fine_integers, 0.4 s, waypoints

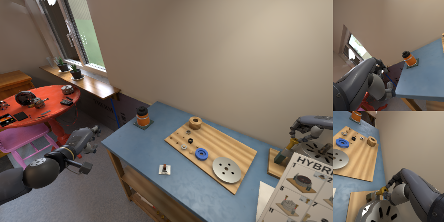R 453 -595 194, 2 0 -100, 95 31 2, 2, tips 15 34 123, 16 59 124, 6 44 67, -10 42 60, -21 41 54. L 537 245 178, 56 -12 -82, -80 17 -57, 16, tips 17 -25 106, 17 -68 108, 6 -44 74, -10 -40 66, -22 -39 60. Base. Camera 133 -6 618, 80 -8 -60, -10 -99 0
45308,-59481,19373,18333,25347,151,225,1467,3444,12328,1597,5921,12439,640,4415,6734,-959,4192,5989,-2104,4061,5421,53656,24500,17757,-16834,20911,-6604,1566,1739,-2532,10620,1748,-6802,10819,619,-4395,7372,-1022,-4048,6574,-2159,-3903,5995,0,0,0

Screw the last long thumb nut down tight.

45183,-59592,17680,24905,19206,5,0,1667,5117,11769,1857,4336,11872,641,4441,6508,-1040,4227,5747,-2104,4063,5302,53896,24276,17686,-16842,20929,-6559,1581,1732,-2521,10702,1745,-6805,10815,621,-4366,7305,-1027,-4041,6578,-2130,-3907,6000,-3,0,-4
